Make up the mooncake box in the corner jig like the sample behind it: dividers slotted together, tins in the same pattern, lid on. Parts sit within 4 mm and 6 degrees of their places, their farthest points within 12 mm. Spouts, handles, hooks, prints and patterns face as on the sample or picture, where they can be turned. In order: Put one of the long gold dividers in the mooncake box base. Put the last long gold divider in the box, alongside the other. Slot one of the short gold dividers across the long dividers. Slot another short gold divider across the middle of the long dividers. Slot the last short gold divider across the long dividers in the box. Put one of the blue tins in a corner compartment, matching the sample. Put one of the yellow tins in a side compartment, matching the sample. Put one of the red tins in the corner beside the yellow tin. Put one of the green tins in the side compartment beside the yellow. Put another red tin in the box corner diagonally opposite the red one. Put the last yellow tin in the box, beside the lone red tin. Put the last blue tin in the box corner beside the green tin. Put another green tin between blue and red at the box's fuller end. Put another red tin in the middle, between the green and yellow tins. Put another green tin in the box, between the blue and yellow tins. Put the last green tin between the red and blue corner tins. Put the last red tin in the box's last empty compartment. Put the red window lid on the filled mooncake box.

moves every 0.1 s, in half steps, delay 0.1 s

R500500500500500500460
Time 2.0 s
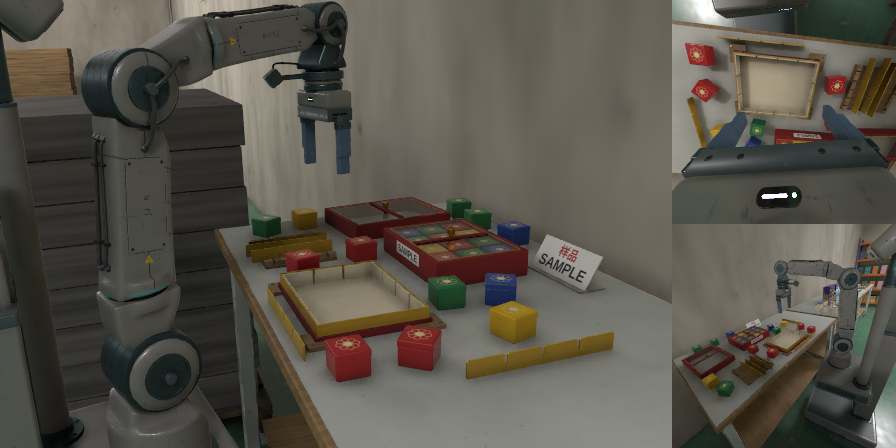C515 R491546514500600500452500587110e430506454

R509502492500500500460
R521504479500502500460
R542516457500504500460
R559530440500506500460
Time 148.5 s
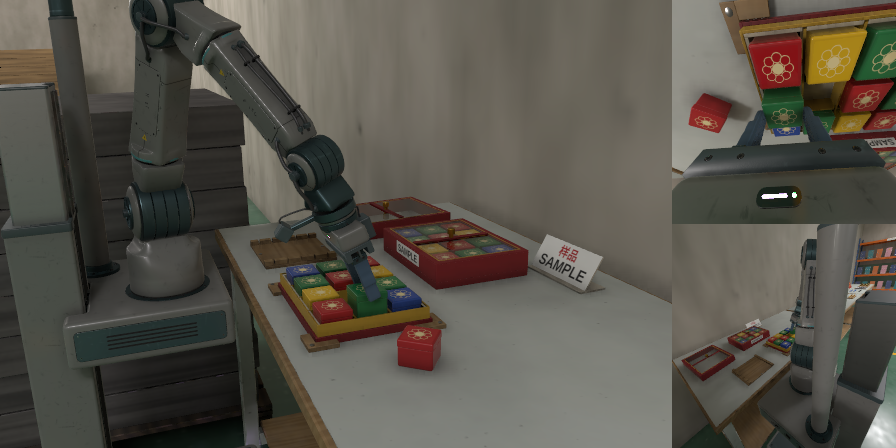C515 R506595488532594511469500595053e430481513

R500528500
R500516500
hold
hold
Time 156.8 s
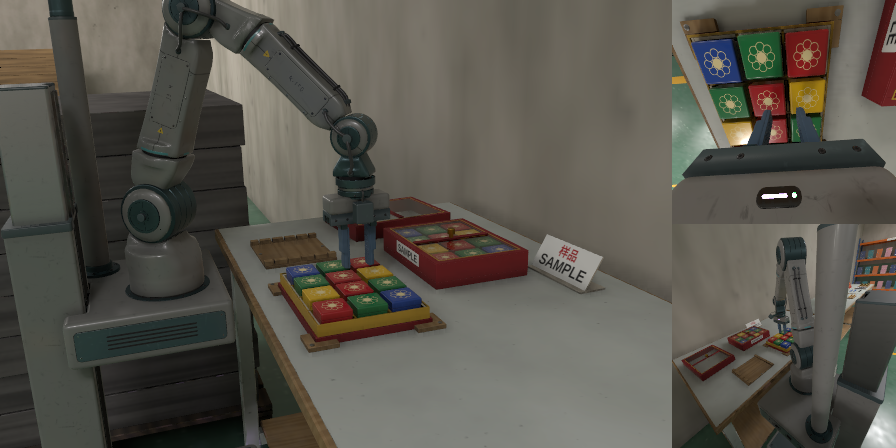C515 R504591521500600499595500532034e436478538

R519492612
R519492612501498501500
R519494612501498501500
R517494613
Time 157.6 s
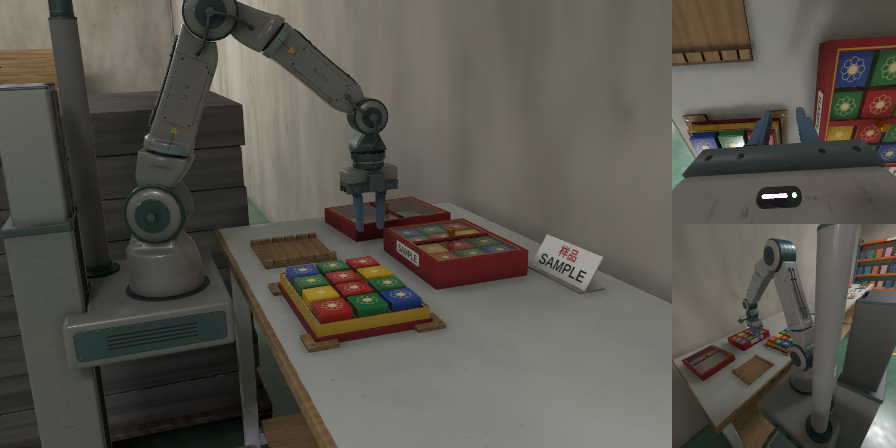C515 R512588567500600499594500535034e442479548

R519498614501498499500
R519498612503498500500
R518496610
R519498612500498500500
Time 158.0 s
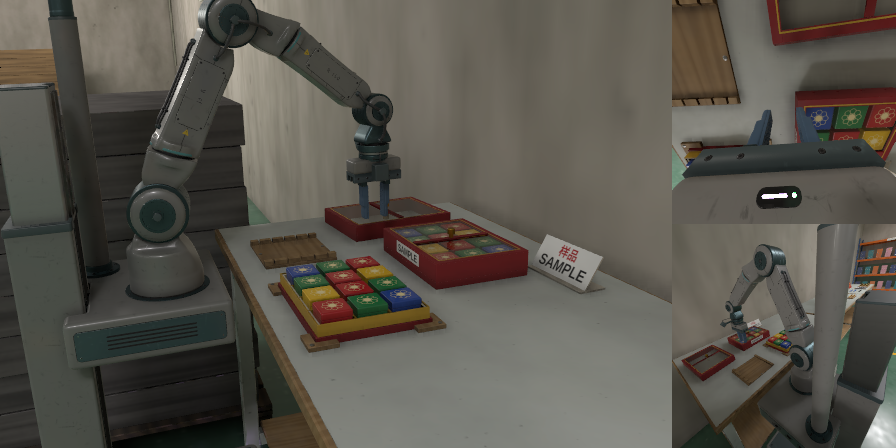C515 R516588590500600500593500536034e449483556

R517498613
R517498613500498500500
R518498610
R518500610501498499500
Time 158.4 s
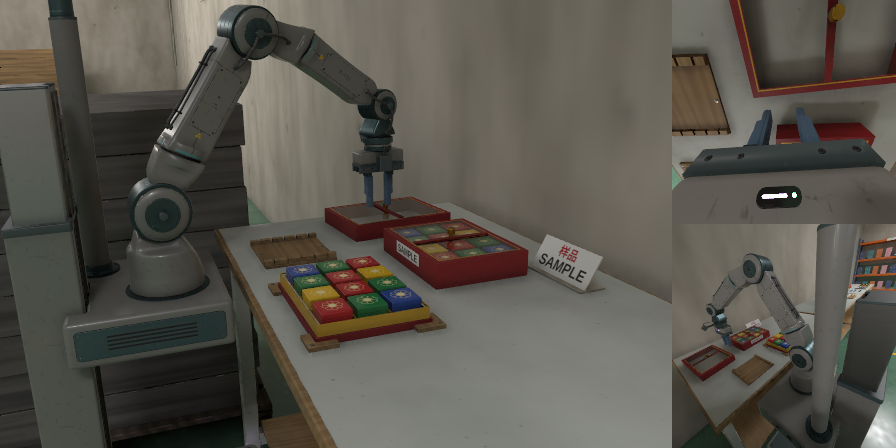C515 R520587613500600499593501537034e456489567

R518502610501498499500e538542552
R518504607
R517506597501498501500
R511506576
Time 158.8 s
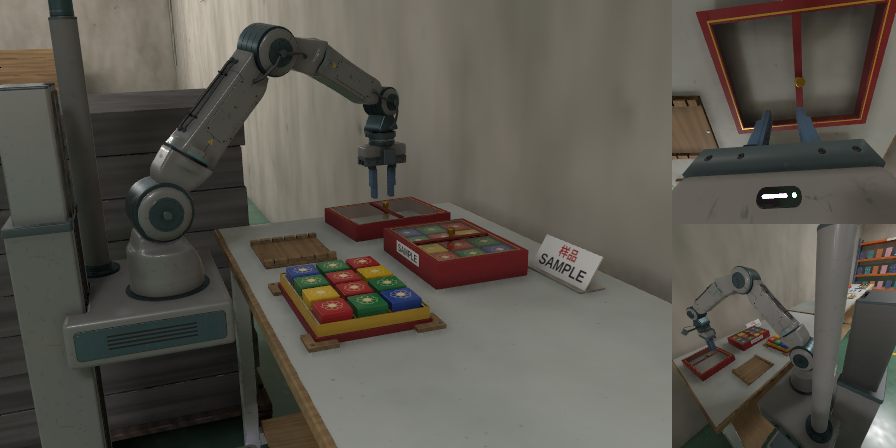C515 R523588634500600499592501538034e463499578

R507508550501498499500
R504504523
hold
hold
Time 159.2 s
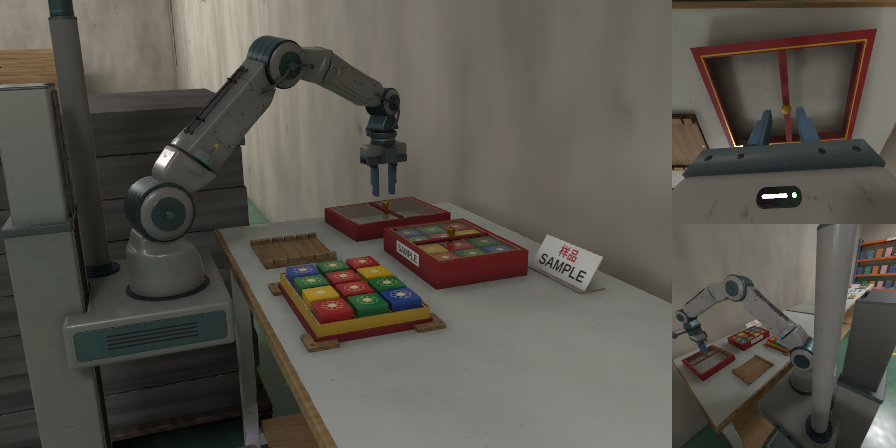C515 R524589641500600500592500539034e465502582

hold
R500500500
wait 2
R504516499
R509530498
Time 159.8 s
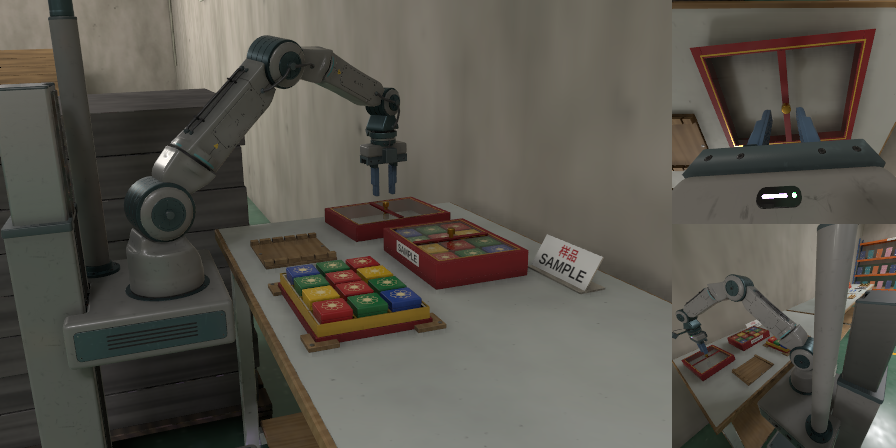C515 R525590641500600500592500539034e465503582

R509538498
R503534500
R500524500
R499514499
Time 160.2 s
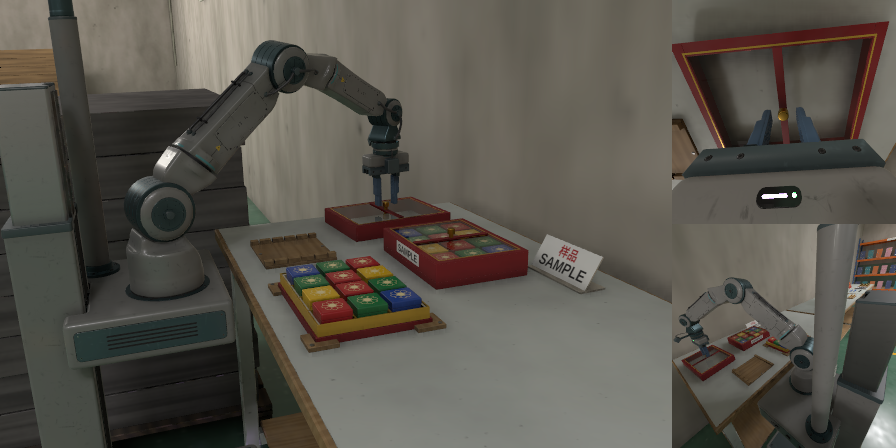C515 R526597641500600500592500539034e467505584

hold
R500500500
hold
R500500500500500500466
hold
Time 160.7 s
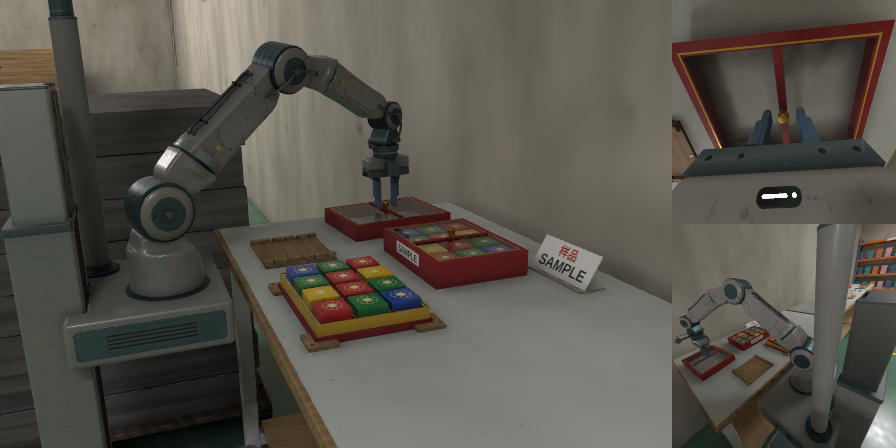C515 R526597641500600500592500539034e467505584

hold
hold
R500490500
R500470500
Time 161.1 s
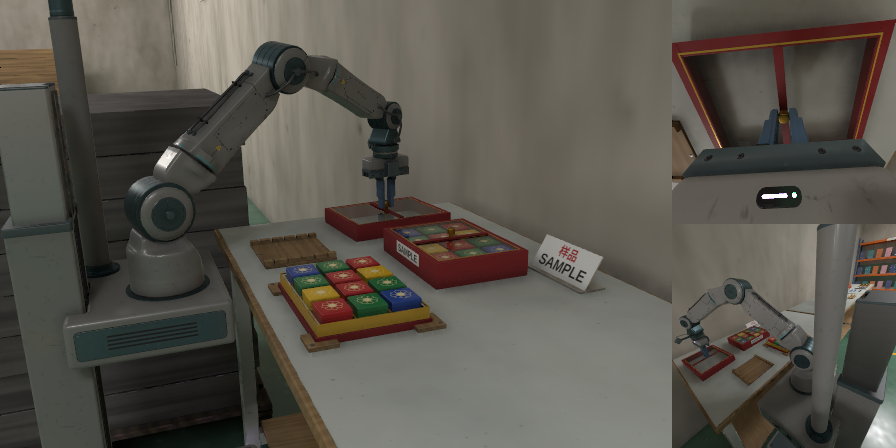C515 R526597641500600500592500539015e467505584

R497448487500496500500
R492432464500488500500
R488432436500480500500
R483442411500472500500
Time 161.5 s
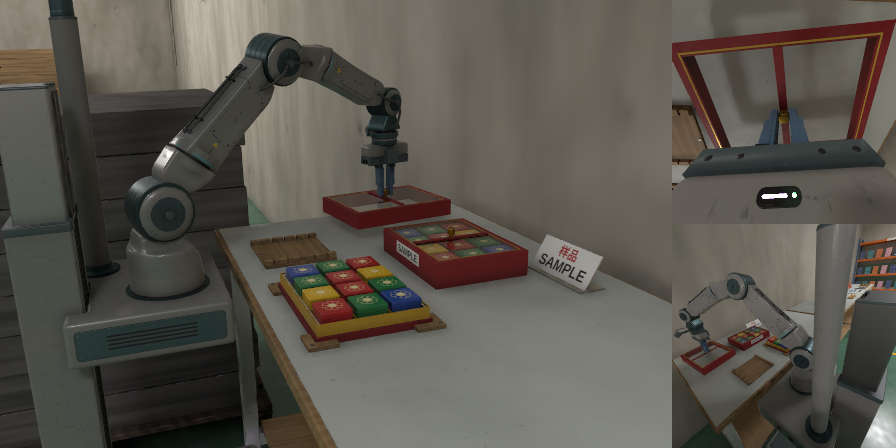C515 R524585634500600500589500546015e463498577

R481458397500468500500
R478470391499466501500
R477478390499464501500
R478484388499464501500
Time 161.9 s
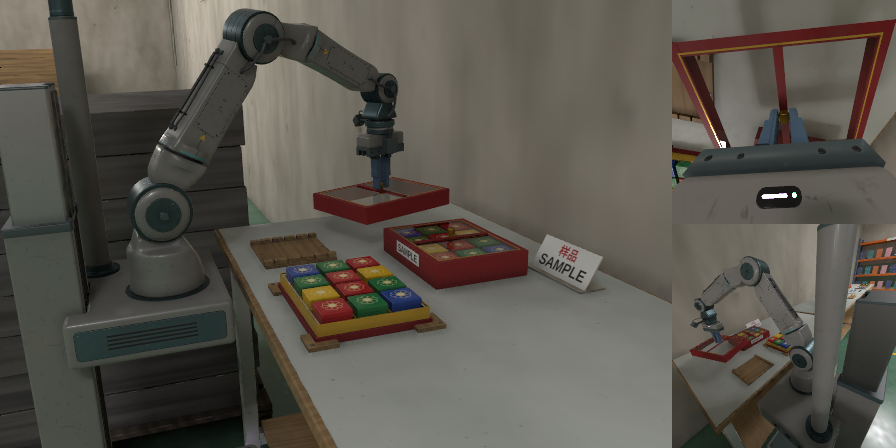C515 R520578613500600500575500566015e454487563

R478486385500464500500e456466435
R478490388500464500500
R477494387500464500500
R478496388499464501500
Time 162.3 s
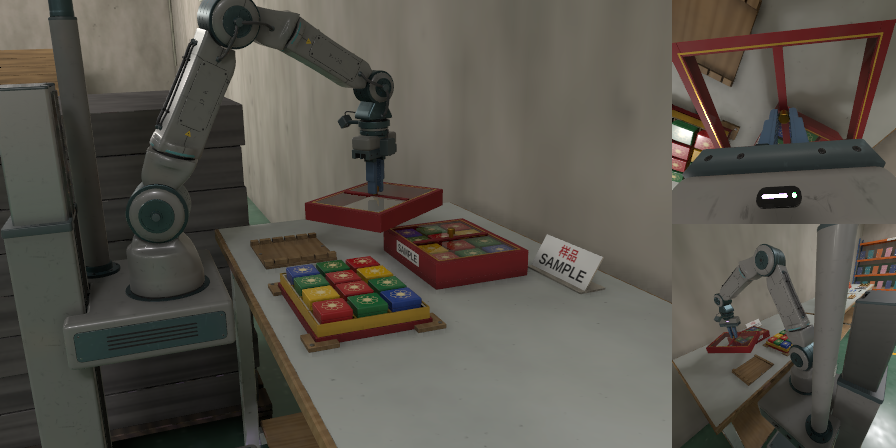C515 R515576590500600501555499583015e444481551

R477498387499464501500
R477500387499464501500
R477500387500464500500
R478502385499462499500
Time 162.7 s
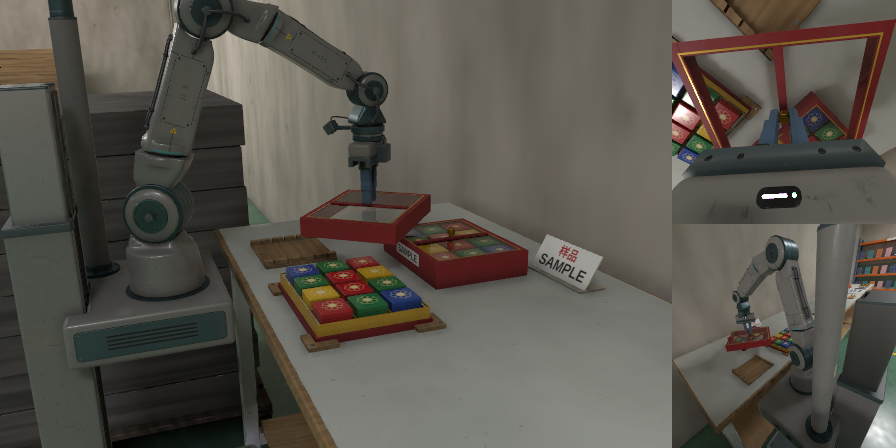C515 R510577567500600501532499595015e435477545

R480504387499462499500
R478506388499464501500
R478506388499464501500
R477508387499464501500
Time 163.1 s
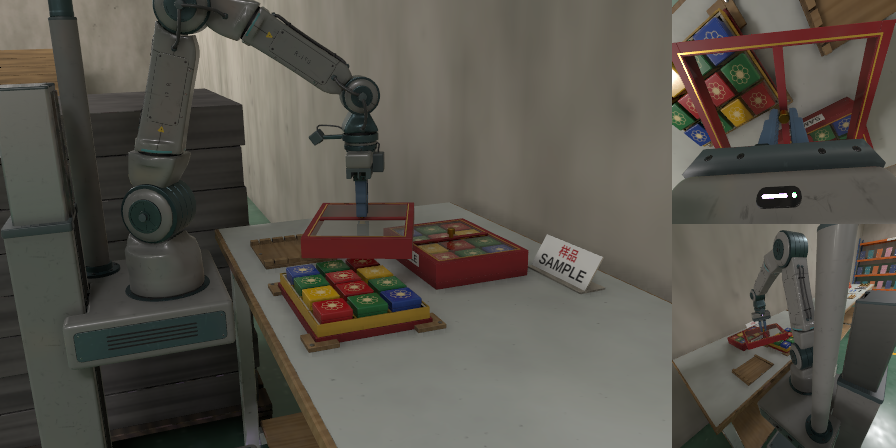C515 R505578544499600501507499600015e429476541

R477508387499464499500
R477510387500464500500
R479512393499464501500
R482516401499468501500
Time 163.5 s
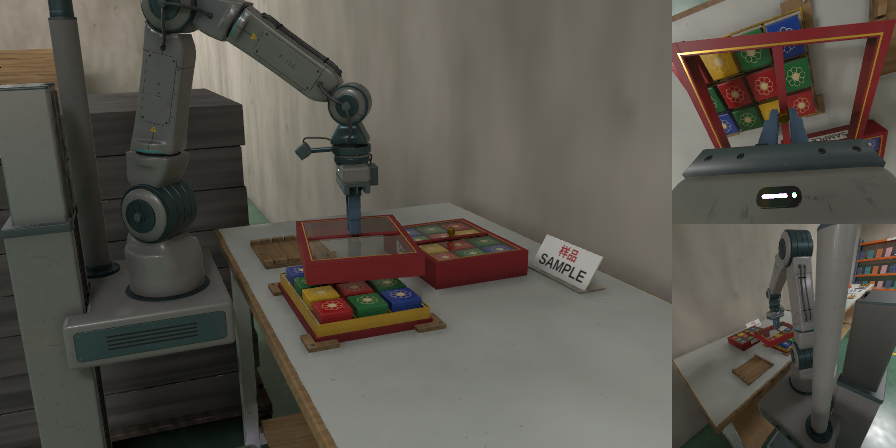C515 R501580521499600501481499598015e427476537

R485520423497474500500
R489522451499484499500
R494522478500492500500
R499518493
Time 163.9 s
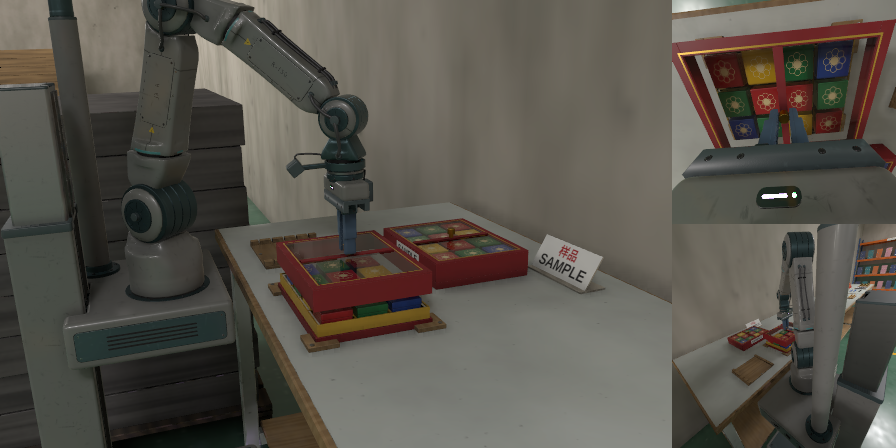C515 R498584510500600501468499595015e430476534

R501510499
hold
hold
hold
hold
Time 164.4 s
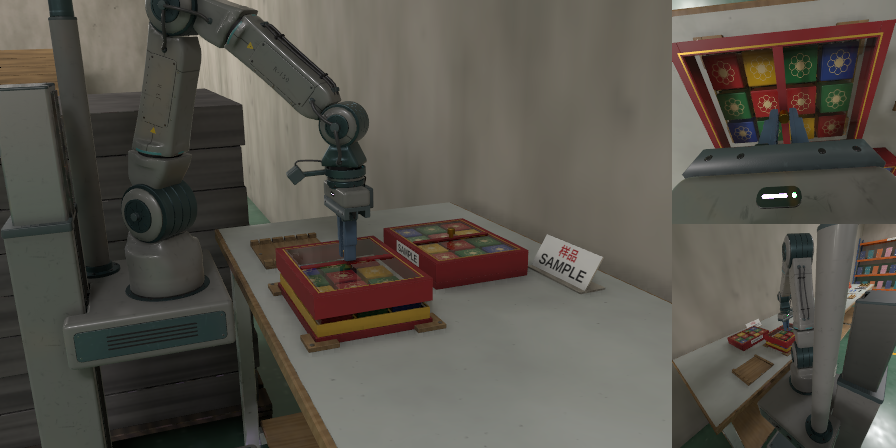C515 R498586510499600501468499595015e431477534

R500500500
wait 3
R500508500
R500516500
R500516500
R500510500
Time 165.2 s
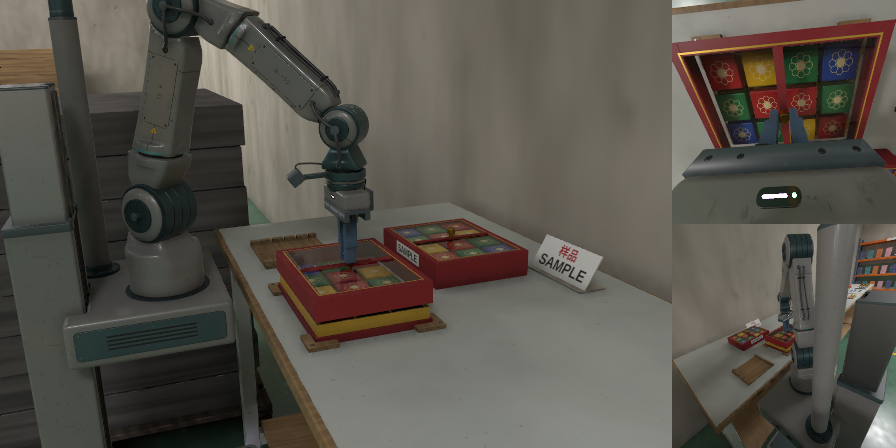C515 R498588510499600501468499595015e432477533

R499504501
R499502501
R500502500
R503504500
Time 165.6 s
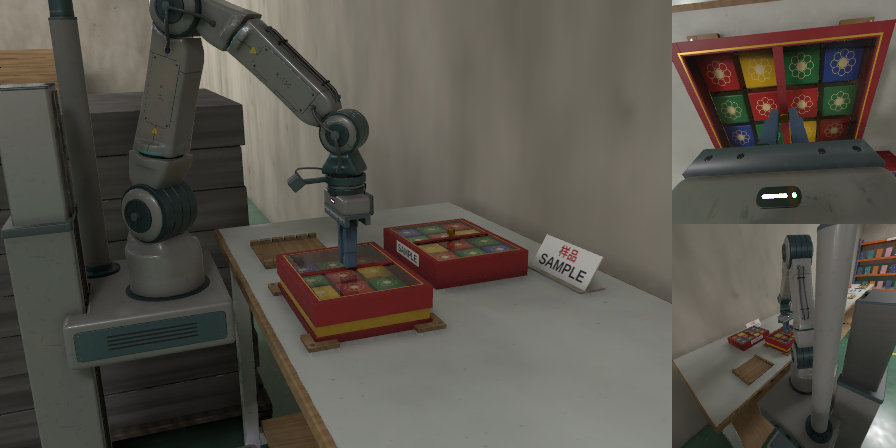C515 R498589510500600501468499595015e432477533

R501508499
R500508500
R500506500
R500504500
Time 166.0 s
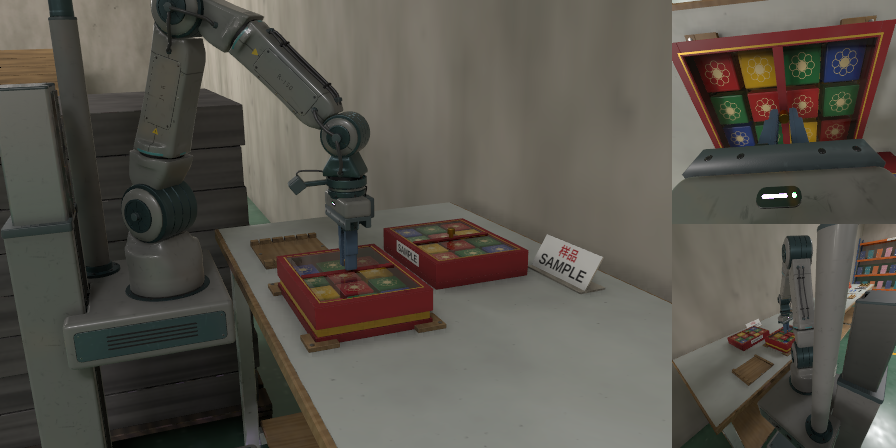C515 R498590510499600501468499595015e433477532

hold
hold
R500508500
R500516500
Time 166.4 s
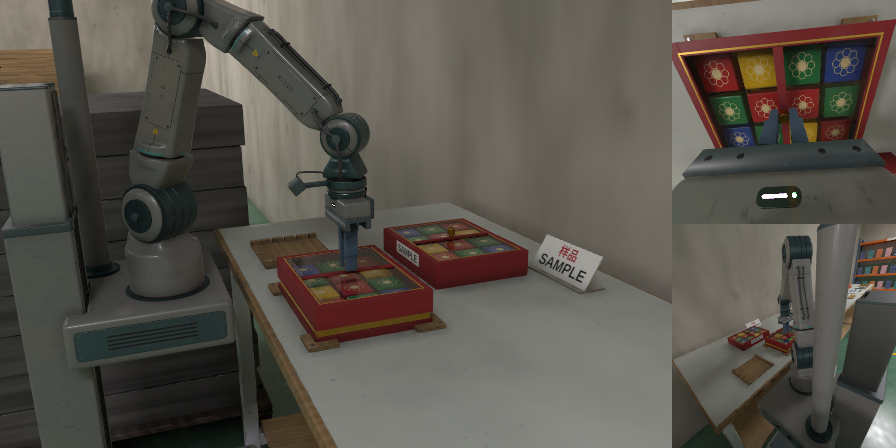C515 R498591510499600501468499595015e434478532

R500520500
R500518500
R500512500
hold
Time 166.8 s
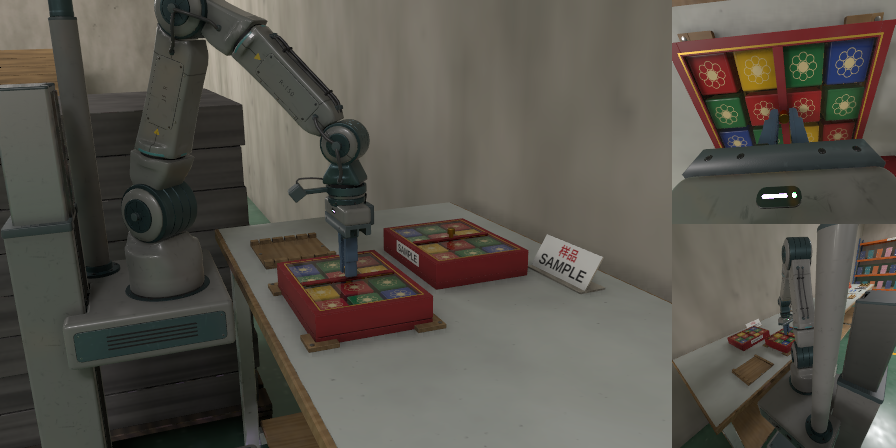C515 R498594510499600501468499595015e435478531

hold
R500506500500502500519
hold
hold
hold
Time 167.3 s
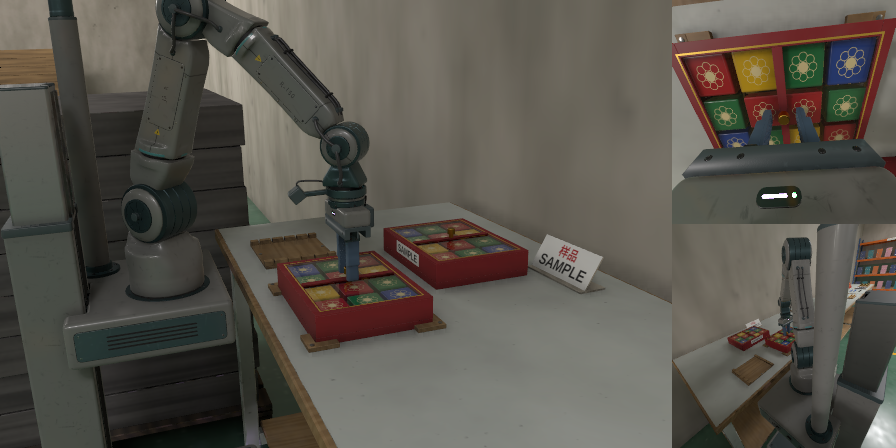C515 R498595510499600501469499595034e436478531

R500490500500500500540
R500478500500500500540
R500456500500500500527
R500434500
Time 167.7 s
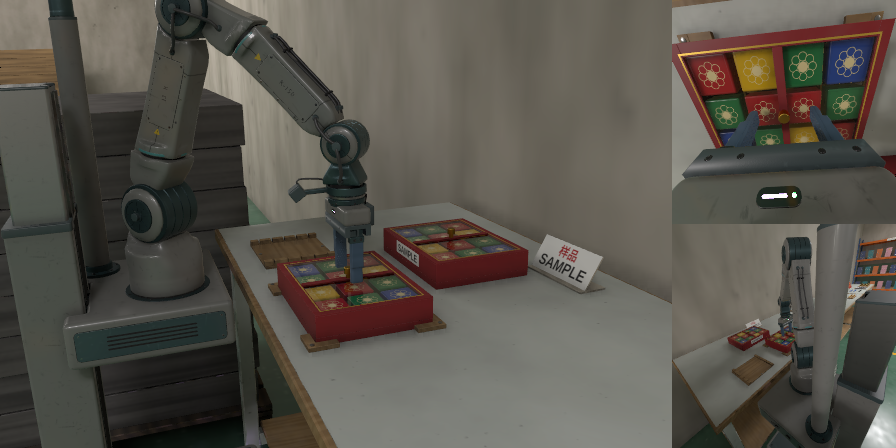C515 R498592510499600501469499595088e433477533

R500420500
R499418499
R499432499499498499500
R500450500
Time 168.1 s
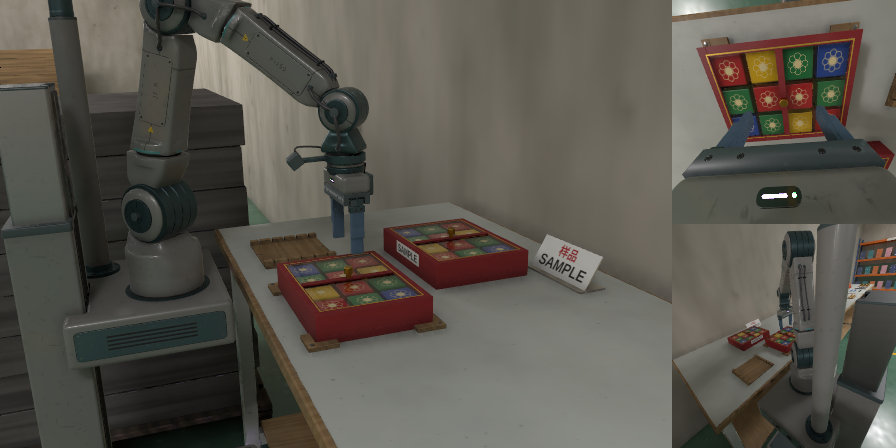C515 R498576510500600500469499595090e425475537

R500470500
hold
hold
hold
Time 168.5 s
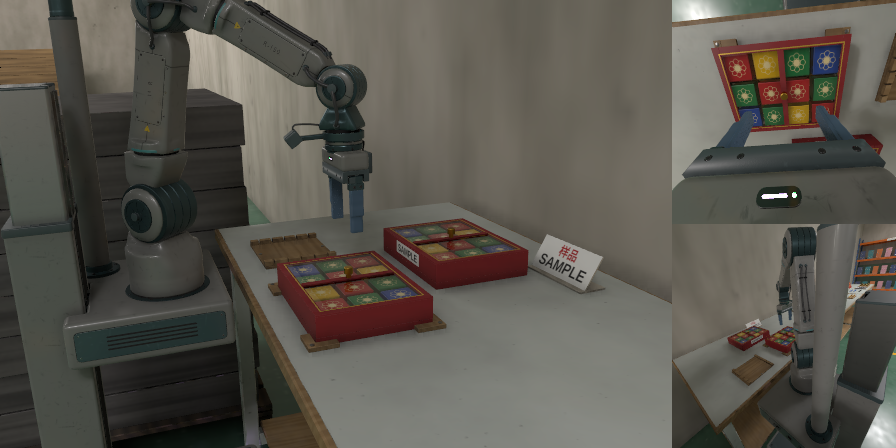C515 R498571510500600500468500595090e423475537

hold
hold
hold
hold
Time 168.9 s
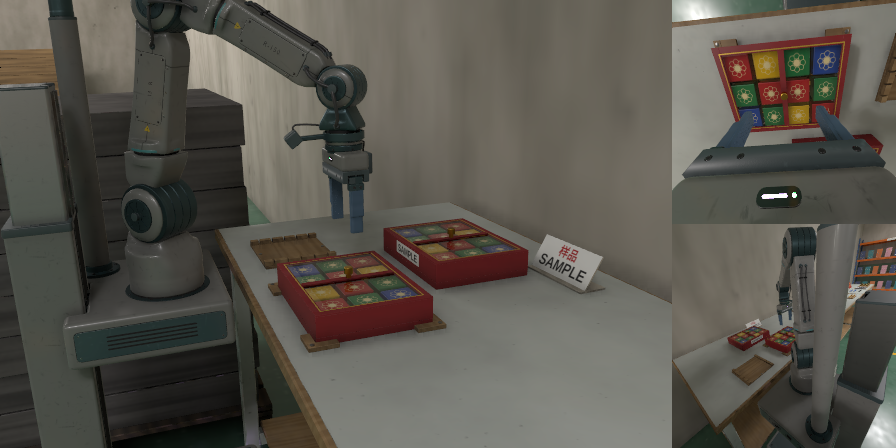C515 R498571510500600500468500595090e423475537

hold
hold
hold
hold
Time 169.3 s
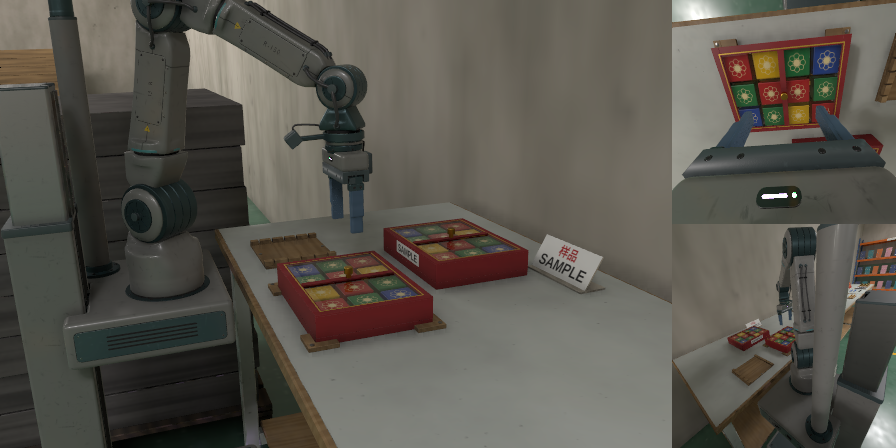C515 R498571510500600500468500595090e423475537

done
